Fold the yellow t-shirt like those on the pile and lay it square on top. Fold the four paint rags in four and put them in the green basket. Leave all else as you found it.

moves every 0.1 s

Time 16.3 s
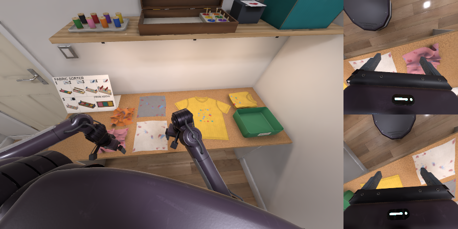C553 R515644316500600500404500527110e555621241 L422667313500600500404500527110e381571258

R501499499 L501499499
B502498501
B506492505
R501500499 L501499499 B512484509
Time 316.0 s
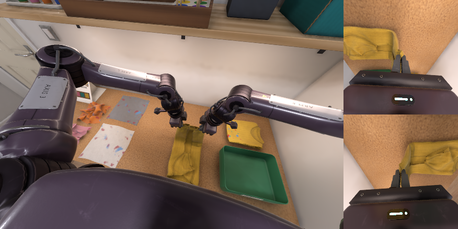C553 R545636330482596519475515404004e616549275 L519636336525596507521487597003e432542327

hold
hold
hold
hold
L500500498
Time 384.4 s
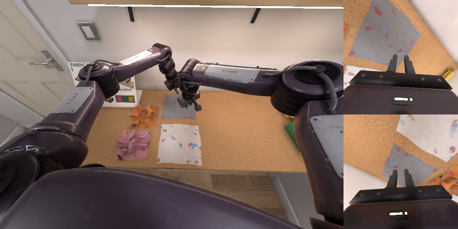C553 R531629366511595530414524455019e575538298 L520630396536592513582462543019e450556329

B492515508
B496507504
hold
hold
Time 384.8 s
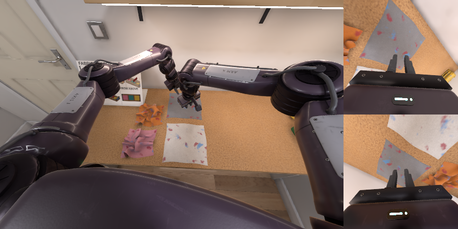C553 R531629366511595530414524455019e575538297 L520630396536592513582462543019e450555329

hold
hold
hold
hold
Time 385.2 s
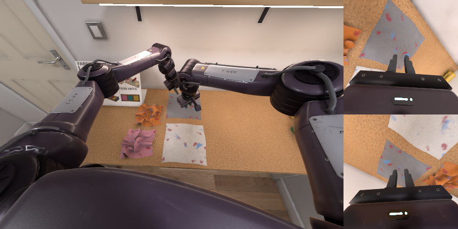C553 R530629365511595530414524455019e573538297 L519630396536592513582462543019e448555329

hold
hold
hold
hold
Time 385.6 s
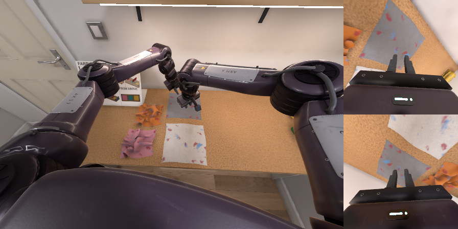C553 R530629365511595530414524455019e573538297 L519630396536593513582462543019e448556329

R501499498500499500500 L499499497500499500500
R502499497500498500500 L498499496500498500500
R505499497499496499500 L497499493499496501500
R508499496499494499503 L496499491499493502503
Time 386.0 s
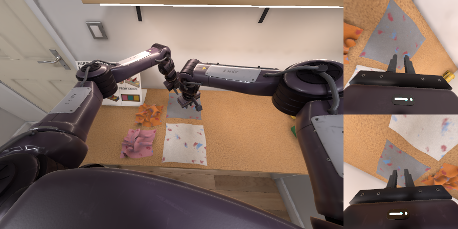C553 R531629365511595529416524452019e575537297 L519630395535593513581463546019e447556329

R510499493498492499500 L493499489499491502500
R511500491498490499500 L492500485498489502500
R512500490498488499500 L491500482498487502500
R513501488497487499500 L490500480498487502504
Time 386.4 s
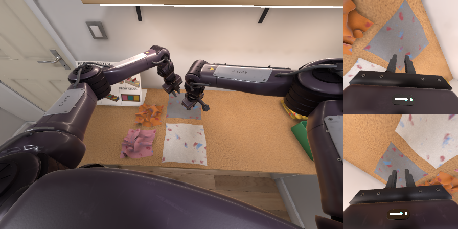C553 R535630362508596528425524439022e581536295 L515630389530594516573467560022e440557328

R513501485497487498500 L490501477497486503500
R512502484497486498500 L491501476497486503500
R511502483497486499500 L491502475497486503500
R511502482497487499504 L491502473497486502500e491498498
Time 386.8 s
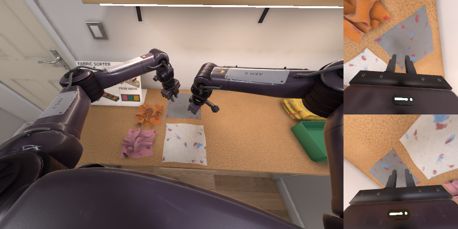C553 R541631356505597525440522423022e588534293 L510631379522596518559472575023e434559326

R510503480497487498500 L492502472497486502500e492492499
R509503479497486498505e511494494 L491502472497486503503e495487501
R509503478497486498500e511494493 L492503470497485503500e497486500
R509503478498487498500e511496493 L492503469497485503504e499486500
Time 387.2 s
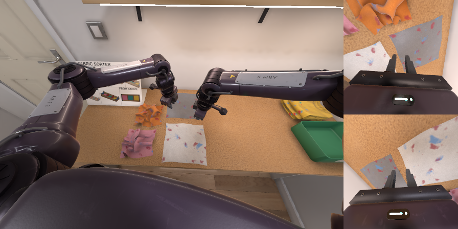C553 R545632347503598521458520412027e594531289 L506632367515597518542477588023e429554326

R508505477497487499500e511498494 L493504468497486503500e500486502
R507505477497487499500 L493504468497486503505e502484502
R506505476497487498500 L493504467497486503500e504486502
R505505475497486498503e502498498 L494504466497486503500e505486502
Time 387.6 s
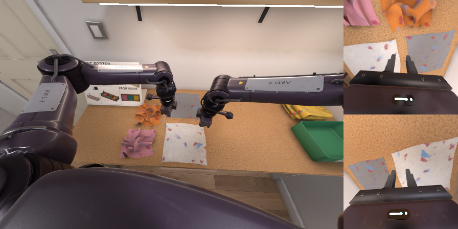C553 R547635337501599517477517404027e599530286 L503635353506598516523483596028e429548326

R504505475497487498500e507498495 L494505465498486502500e507484502
R504506474497489499500 L494506465498488502500e508489502
R504507473498494500500 L495507463497493502500e504491501
R503510471498498500500 L495510461497498501503e501495500
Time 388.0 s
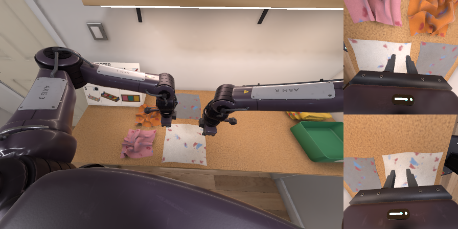C553 R549638326500599513493513401030e602530284 L500638338501599514507486599028e431542327

R502513467497500500500 L494513458497500500500e499506500
R501515466497500500500 L494515456497500500500e500511501
R501519463497500500500 L494519454497500500500e506513503
R501521461 L495520453497500500500
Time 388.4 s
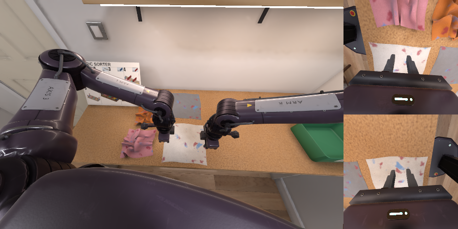C553 R550645311500600509494509401030e606533282 L497645319501600509507491599031e432546327

R500519462498500500500e511523496 L497519455498500500500
R500518465498500500500e510526496 L497518459498500500500
R500515472498500500500e504517499 L497515465498500500500
R499511478 L498511473
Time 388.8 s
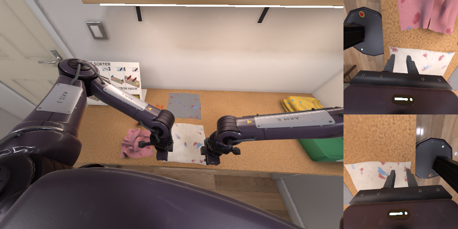C553 R549653297500600506494506400030e609542281 L496653301501600506506494600031e436553328

R499508485499500500500 L498508482499500500500
R499505491 L498505489
R499501496 L499501495
hold
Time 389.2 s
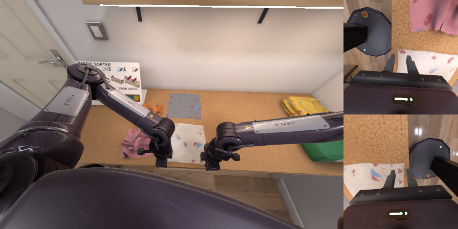C553 R549656292500600506494506400030e609544281 L495655296501600506506494600031e438556328

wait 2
L500500499
hold
R500500500 L499500500
hold
L500500500
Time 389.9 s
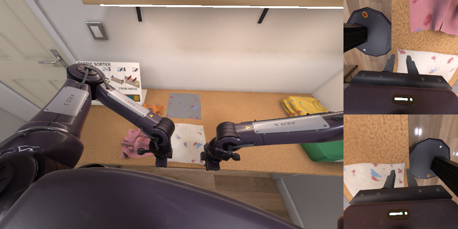C553 R549656292500600505494505400030e609544281 L495655296501600505506495600031e438556328

hold
hold
R499500499 L500501499
R499502499 L499502499
R499504500 L499504499
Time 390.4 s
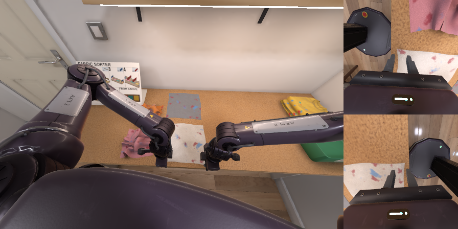C553 R549656292500600505494505400030e609544281 L495656296501600505507495600031e438556328

R500506500 L500506500
R500508499 L500508500
R500510499e502513498 L500510500
R499511500e503516498 L500511500
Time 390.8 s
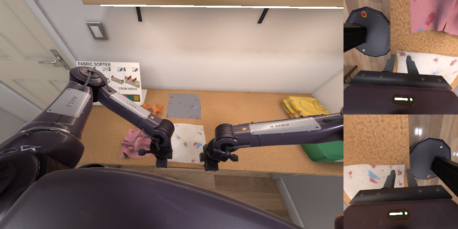C553 R549660293500600505494505400030e609548281 L495660297500600505506495600031e438559328

R499511500e502514499 L500510500
R499508499 L500508500
R500506499 L499506500
R500504500 L499504500
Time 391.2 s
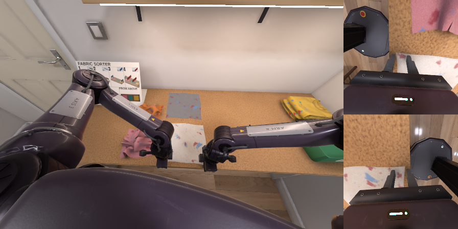C553 R549663293500600505494505400030e609552281 L495663297501600505506495600031e438561328

R499502500 L500503499
R499503500
hold
hold
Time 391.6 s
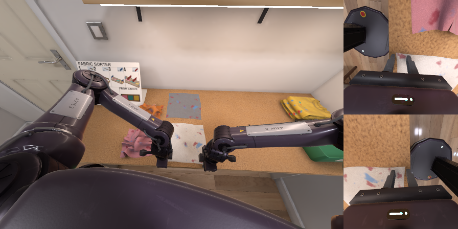C553 R549664293500600505494505400030e609552282 L495664297500600505506495600031e438561328

R499503500501500500496 L500503499500500500495
hold
hold
hold
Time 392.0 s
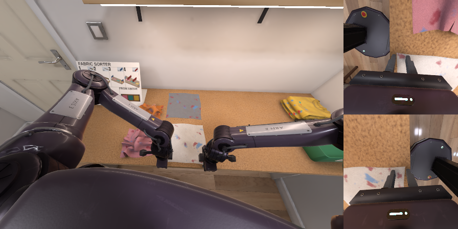C553 R549664293501600504494505400027e609552282 L495664297500600504507496600027e438561328

R500503502501500500495 L500503502501500500494
hold
R500502504501501500494 L500503504501500500494
R500502505 L500503505
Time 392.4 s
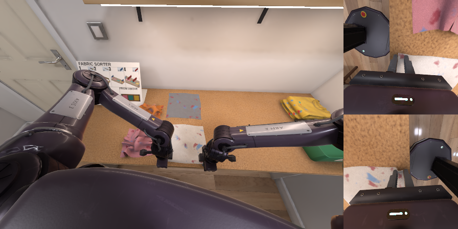C553 R549664294500600505494505400017e609552282 L495664298500600505507495600018e438561328

R500502504501500500493 L500503504501499500493
R500502504 L499503504
R501502503500501500495 L499503504500500500495
R501503504 L499503505
